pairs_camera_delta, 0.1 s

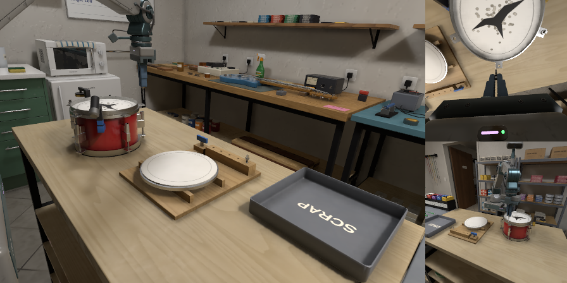R -243 -204 915, -5 92 38, -54 -34 77, 5. Base. Camera 381, 6 -93 -37

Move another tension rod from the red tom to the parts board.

position x=+46 y=+11 z=-27 rotation rx=-0.1 ry=+0.0 rz=+0.1 grip=-5 | base forward=+0 left=+0 turn_left=+0.0
